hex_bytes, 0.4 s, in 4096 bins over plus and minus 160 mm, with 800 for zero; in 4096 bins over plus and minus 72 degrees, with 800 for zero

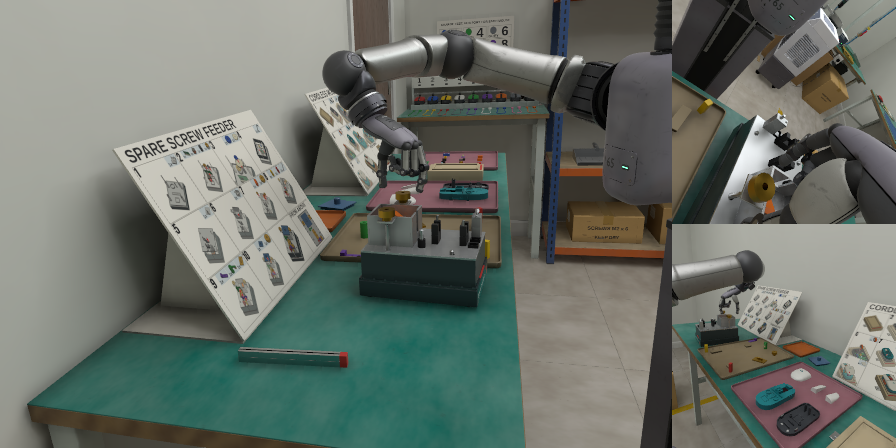R 94 215 870, 0 100 0, 79 0 -61, 38, tips 13 3 105, 13 70 105, 5 37 62, -8 34 55. Base. Camera 369, -2 30 95, 100 6 0

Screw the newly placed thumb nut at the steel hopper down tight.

7FF7F98788058027FDC6680087F8028007887FC800800800800800800800800800
